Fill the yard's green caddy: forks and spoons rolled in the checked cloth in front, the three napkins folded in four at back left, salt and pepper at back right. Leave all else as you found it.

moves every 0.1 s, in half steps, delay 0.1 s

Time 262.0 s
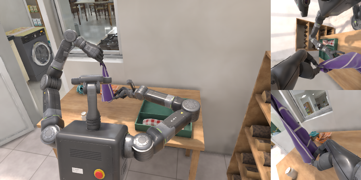C533 R455676511412547493492500600000t515535624i517553626m506543575r490540566l478539560e563659444 L441614517541579546430495571000t516460623i516446624m507455563r490457556l478458551e368632487

Rt500504500i500495499
Rt500504500i500496499
Rt500505500i501496499
Rt500506500
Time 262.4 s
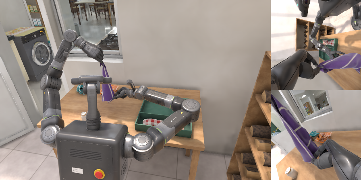C533 R455676511412547493492500600000t515537625i517551625m506543575r490540566l478539560e563659444 L441614517541579546430495571000t516460623i516446624m507455563r490457556l478458551e368632487

Rt500507500
Rt500507500
Rt501511496i501492497m500500499r500500499l501500499
Rt502518492i503484493m500500497r500500497l501500497
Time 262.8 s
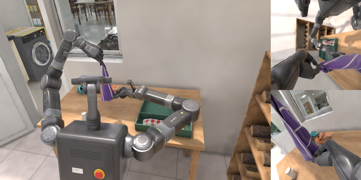C533 R455676511412547493492500600000t515539626i517551626m506543575r490540566l478539560e563659444 L441614517541579546430495571000t516460623i516446624m507455563r490457556l478458551e368632487

Rt503526490i504476489
Rm500500497r500500497l501500497
Rt503524491m500500497r500500497l501500497
Rm500500497
